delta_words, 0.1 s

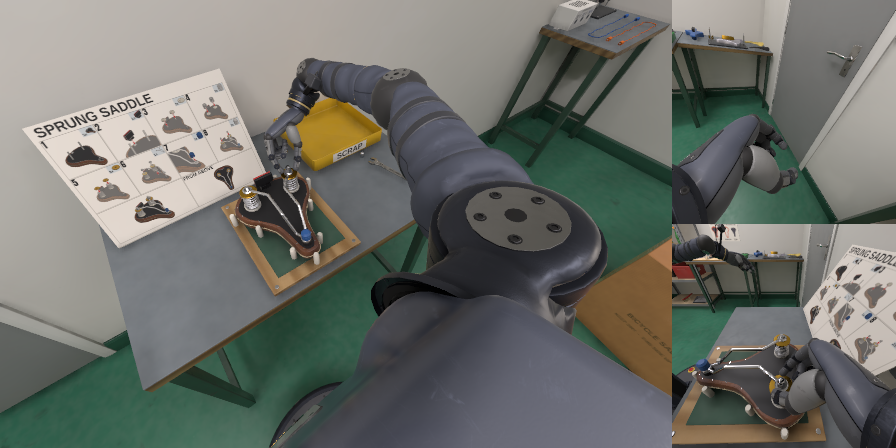R -120 490 540, 17 82 -55, -96 0 -29, 11, tips 15 28 124, 15 65 126, 6 44 75, -10 40 66, -21 39 59. L -566 484 6, -32 67 67, 90 0 43, 19, tips 15 -23 125, 15 -70 125, 7 -44 74, -10 -41 66, -21 -39 60. Base. Head -50 53. Camera 1415, 0 80 59, 100 0 0

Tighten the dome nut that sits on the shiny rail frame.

R right 0 tipaway 0 close 7t500505500i500494500m500500499r500500500l500500499 L right 0 open 1t500499500i499500500m500500500l500500500 B500500500 E501500
